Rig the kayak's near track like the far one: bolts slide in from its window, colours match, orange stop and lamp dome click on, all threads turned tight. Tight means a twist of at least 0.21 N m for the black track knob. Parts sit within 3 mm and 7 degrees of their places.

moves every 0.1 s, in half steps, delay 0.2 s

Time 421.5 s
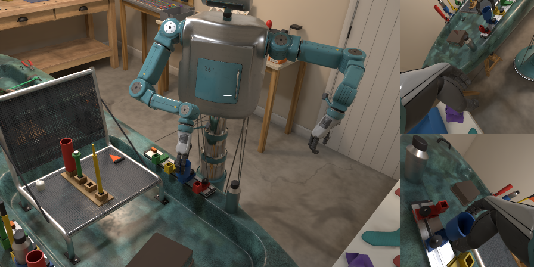C534 R499744554499600499475499403073t515503624i524590626m506591626e448700624 L631707544525595519576469557040t515481624i524426625m506426626e667646611

R463428500499508498500t500507500i499498500m500498500e473476491
R437436503501510498500t500501500m500499500
R414450503502510499500
R399468503500510500500
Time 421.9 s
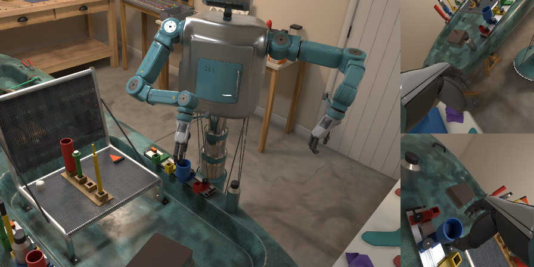C534 R494730554500600499471499404064t515509624i524588625m506587625e442695623 L631707544525595519576469557040t515481624i524426625m506426626e667646611

R395482503499510498500t500499500
R393494503499510498500e438472546
R391504504500510500500e441470548
R391514504500510500500e450474550
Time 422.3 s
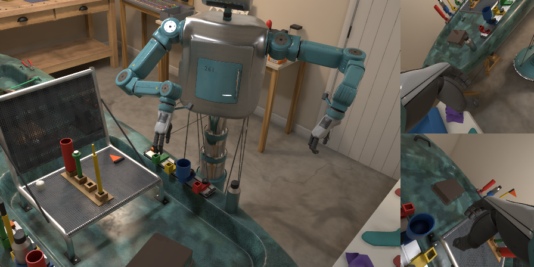C534 R472723555501600499464500407064t515507624i523586625m506586625e429690631 L631707544525595519576469557040t515481624i524426625m506426626e667646611

R395526503500510500500e460480551
R407540501498510501500e473486543
R424554503498512499500
R447558503499510498500
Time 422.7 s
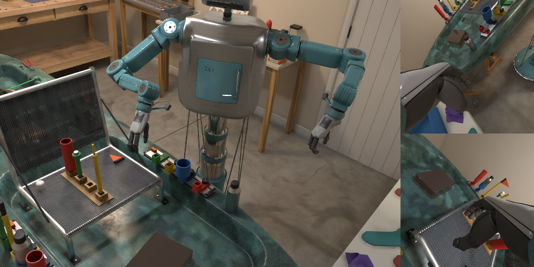C534 R452726555501600499458500409064t515507624i523586625m506586625e421686639 L631707544525595519576469557040t515481624i524426625m506426626e667646611

R473550501500506500500
R490532501
R498516501
hold
